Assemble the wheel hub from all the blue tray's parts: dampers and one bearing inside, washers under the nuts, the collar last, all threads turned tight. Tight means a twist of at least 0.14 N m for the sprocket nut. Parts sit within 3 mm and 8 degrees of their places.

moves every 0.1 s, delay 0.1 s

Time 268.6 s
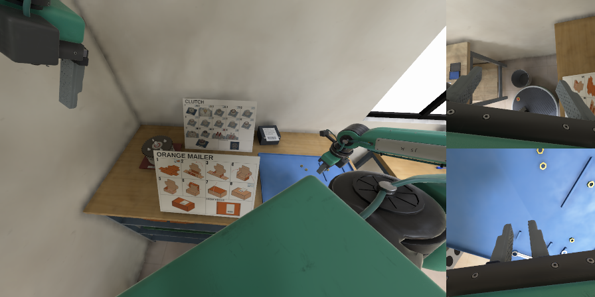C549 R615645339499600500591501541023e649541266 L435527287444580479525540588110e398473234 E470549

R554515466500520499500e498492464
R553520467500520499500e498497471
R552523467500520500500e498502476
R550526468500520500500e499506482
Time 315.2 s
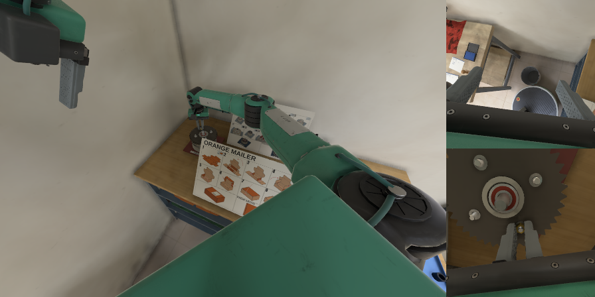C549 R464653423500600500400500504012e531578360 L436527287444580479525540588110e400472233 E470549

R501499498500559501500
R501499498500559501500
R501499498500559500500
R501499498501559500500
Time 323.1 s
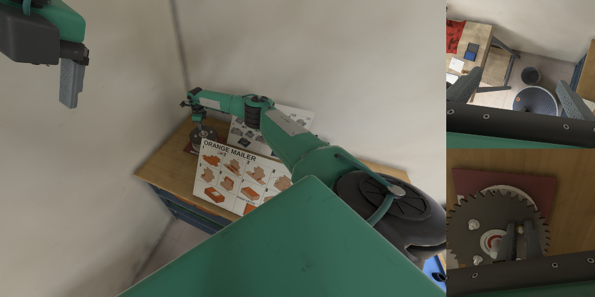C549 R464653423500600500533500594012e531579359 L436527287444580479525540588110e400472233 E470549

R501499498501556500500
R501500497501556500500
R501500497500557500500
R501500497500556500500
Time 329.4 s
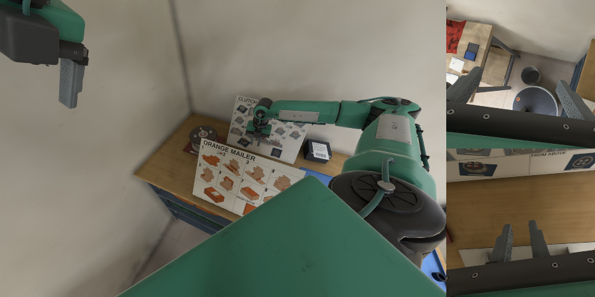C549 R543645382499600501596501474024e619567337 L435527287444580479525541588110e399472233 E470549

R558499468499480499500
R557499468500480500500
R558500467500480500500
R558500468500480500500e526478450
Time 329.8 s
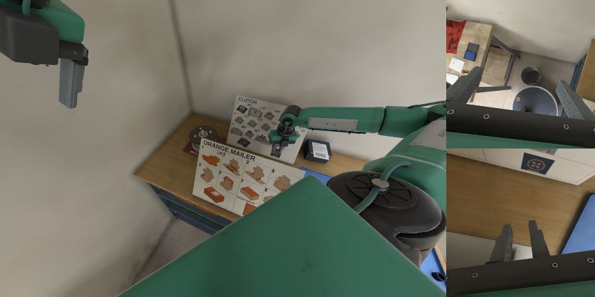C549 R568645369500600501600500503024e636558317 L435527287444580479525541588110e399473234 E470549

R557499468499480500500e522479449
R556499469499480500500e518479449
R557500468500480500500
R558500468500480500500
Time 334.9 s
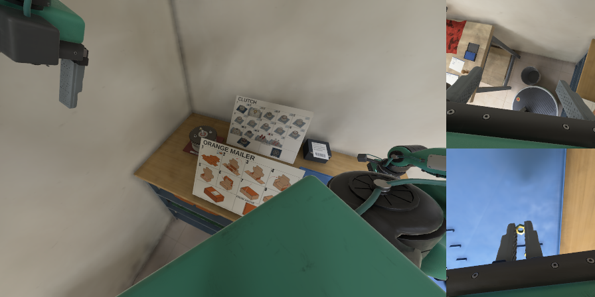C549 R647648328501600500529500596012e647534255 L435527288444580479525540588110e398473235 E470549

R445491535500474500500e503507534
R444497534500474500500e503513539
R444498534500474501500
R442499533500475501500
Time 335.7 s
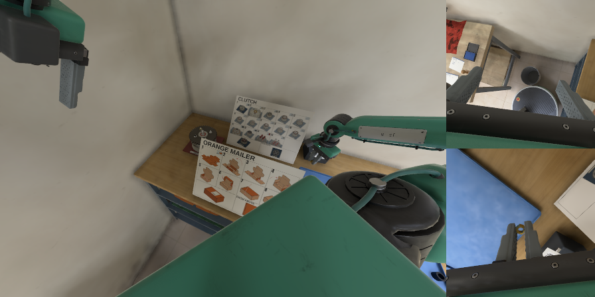C549 R600643356500600500454501589012e647544288 L435527287444580479525540588110e398473234 E470549

R439499526500474500500e482526553
R438499525500474501500
R438499523500475501500
R438499522501475500500
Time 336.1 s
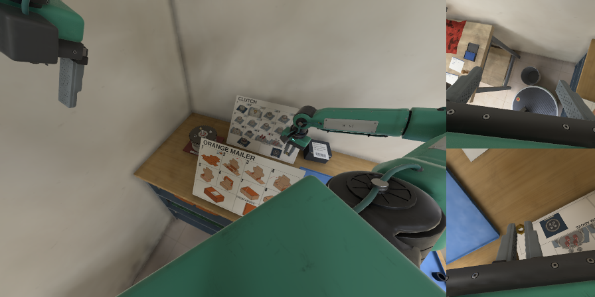C549 R574643367500600499425501566012e640555310 L435527287444580479525540588110e399473234 E470549

R438499521501475500500
R437499520500474500500e460521548
R437499520500474500500e456518546
R437499520501475500500
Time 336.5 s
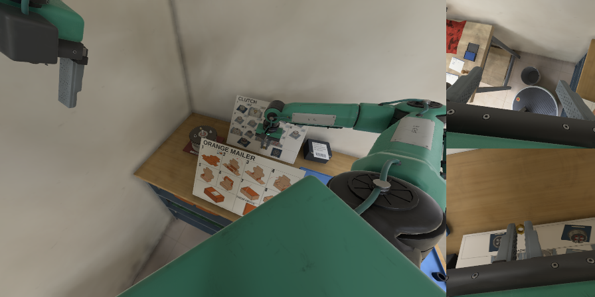C549 R544643378500600499404500528012e620567336 L435527287444580479525540588110e399473234 E470549

R438499519501475500500
R438498519500475501500
R437498519500475501500
R437499519501475500500
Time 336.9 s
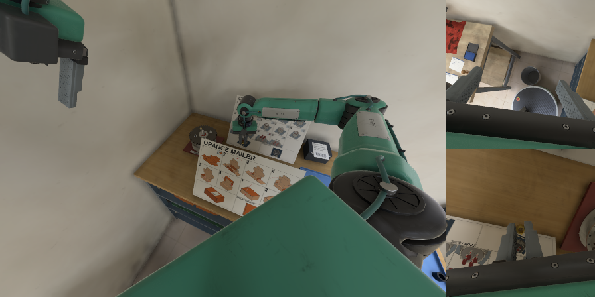C549 R517643387500600499400500490012e598573351 L435527287444580479525540588110e399472233 E470549

R437499519501475500500
R438499519501477500500
R439499518501481500500
R443504517501487500500
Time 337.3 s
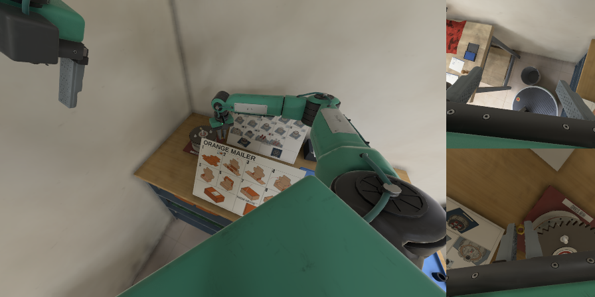C549 R490643395500600500410500456012e572576360 L435527287444580479525541588110e399472233 E470549

R452508515501493501500
R471513508501497501500
R490515502
R500510500500500500500
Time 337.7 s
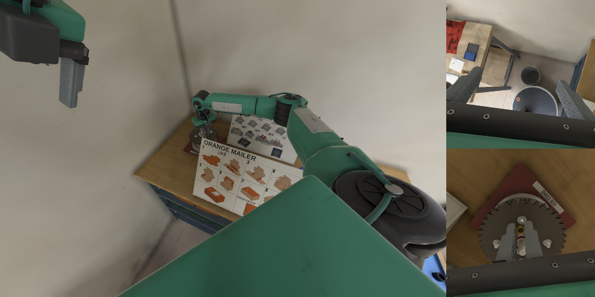C549 R473648401500600500415500447012e558579361 L436527287444580479525540588110e400472233 E470549

hold
R501500499
hold
hold
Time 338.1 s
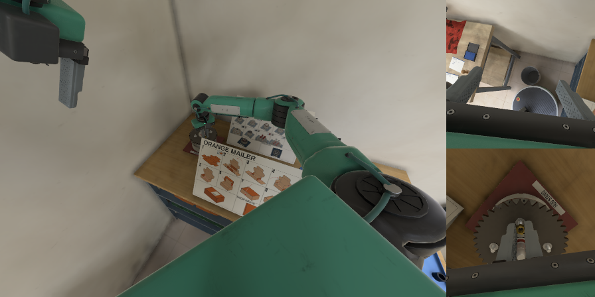C549 R473649401500600500415500447012e557580361 L436527287444580479525540588110e400472233 E470549

hold
R501498498
hold
hold
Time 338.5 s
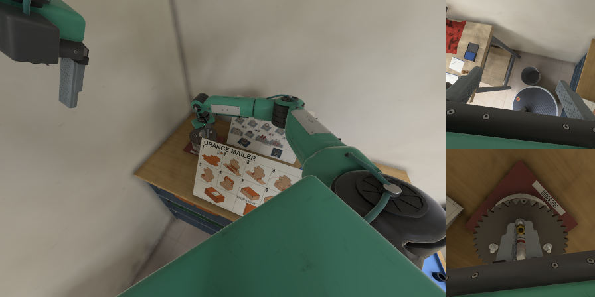C549 R473649401500600500415500447012e557580361 L436527287444580479525541588110e400472233 E470549

hold
hold
R499500498
hold
R500500499
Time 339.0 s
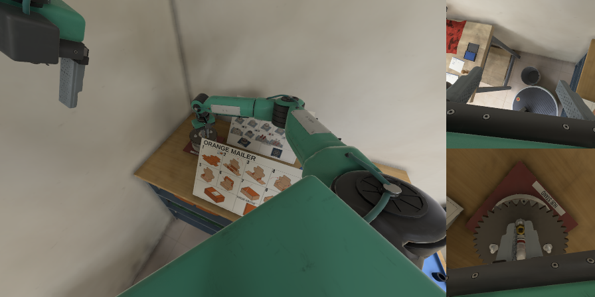C549 R473650401500600500415500447012e557580361 L436527287444580479525540588110e400472233 E470549

hold
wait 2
R500500498
hold
R500501498
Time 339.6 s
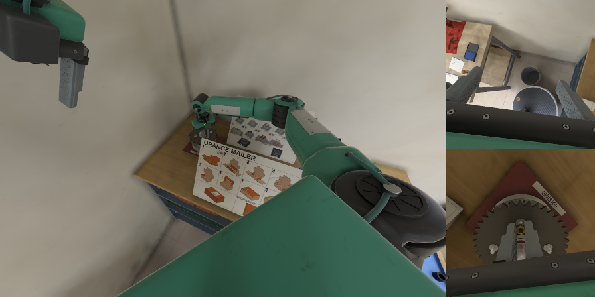C549 R473650401500600500415500447012e557580361 L436527287444580479525540588110e400472233 E470549

R500502499
R500503499
R500503498
R499502498
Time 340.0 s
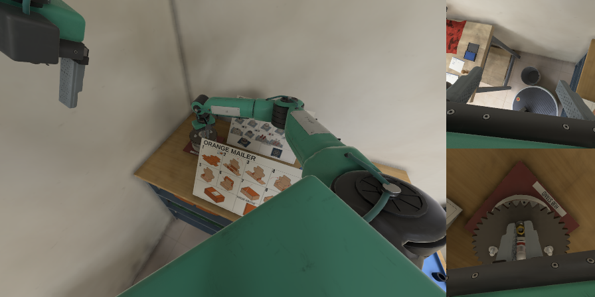C549 R473652401500600500415500447012e557581361 L436527287444580479525540588110e400472233 E470549

R499501498
hold
hold
hold
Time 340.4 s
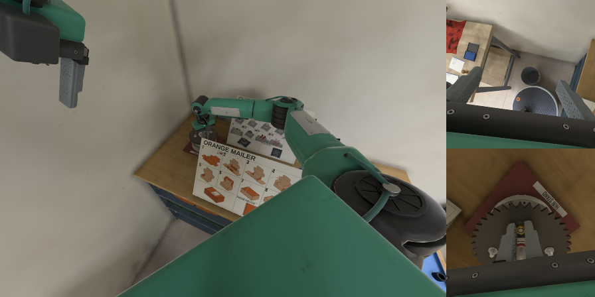C549 R473652401500600500415500447012e557581361 L435527287444580479525540588110e400472233 E470549

R499500498500524500504e497499500
R499500498501548500500
R499500498501558500500
R499500498500558500500
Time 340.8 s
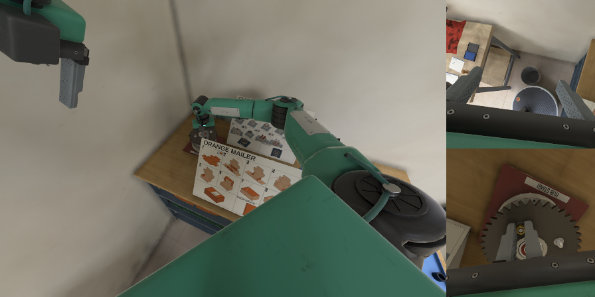C549 R473652401500600500400500500012e556581361 L435527287444580479525540588110e400472233 E470549

R499500498500558501500
R499500498501558501500
R499500498501558500500
R499500498500558500500
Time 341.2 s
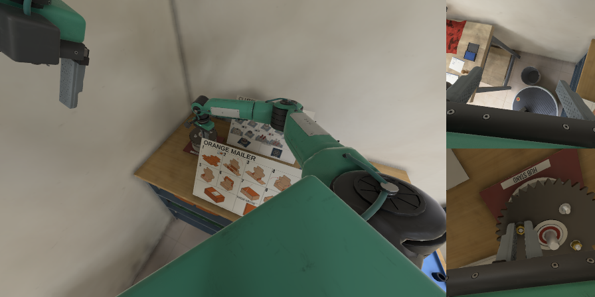C549 R473652401500600500427500568012e557583361 L435527287444580479525541588110e400472233 E470549

R500500498500559501500
R500500498501558501500
R500500498501558500500
R500500498500558500500
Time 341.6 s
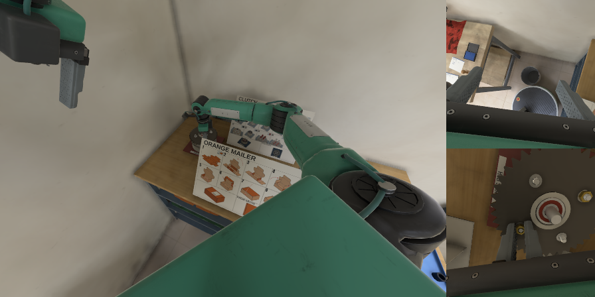C549 R473652401500600500504500600012e557585360 L436527287444580479525541588110e400472233 E470549

R500500498500558500500
R500500498500559500500
R500500497501558500500
R500500497501558500500
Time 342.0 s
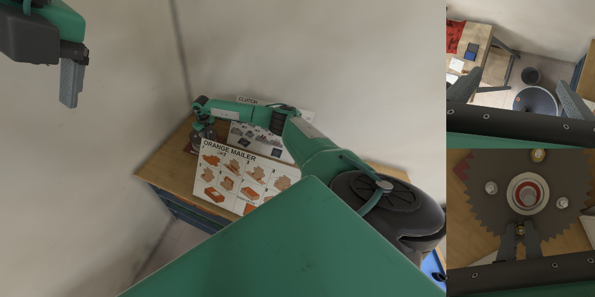C549 R473652401500600500579500562012e556588359 L436527287444580479525540588110e400472233 E470549

R500500497500559500500
R500500497500558500500
R500500497500558500500
R500499497500558501500
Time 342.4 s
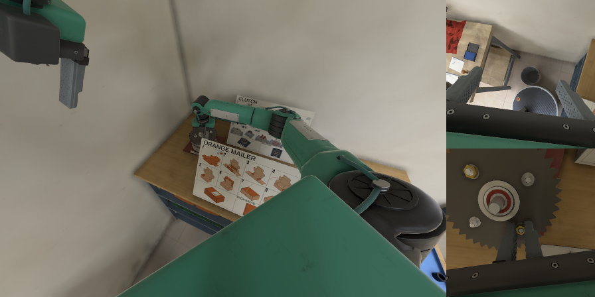C549 R473652401500600500596500471012e556591358 L436527287444580479525541588110e400472233 E470549

R500499497500559501500
R499499497500558500500
R499499497500558500500
R499499497501555500500
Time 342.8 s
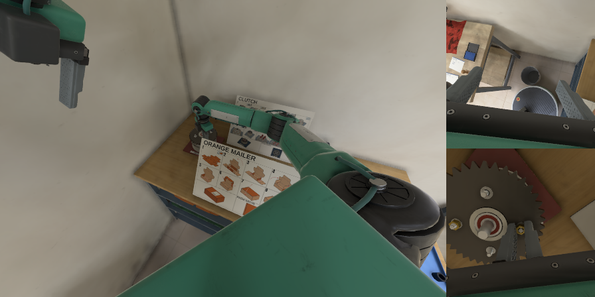C549 R473652401500600500539500408012e556595357 L436527287444580479525541588110e400472233 E470549

R499499497500534500500
R499499497500513500500
hold
hold
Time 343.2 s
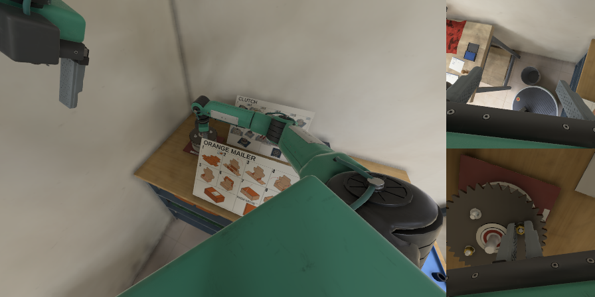C549 R474652401500600500509500400012e556596356 L436527287444580479525541588110e400472233 E470549

R499499497500499500510
R499499497500499500509
hold
hold
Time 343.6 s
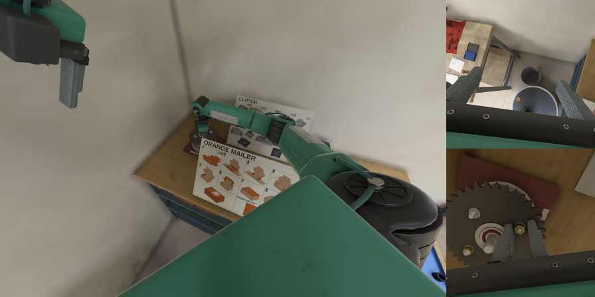C549 R473652401500600500510500400021e556597356 L436527287444580479525540588110e400472233 E470549

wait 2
R500498499500496500500
R499498499500476500500
R499498499500454500500
R499498498500444500500
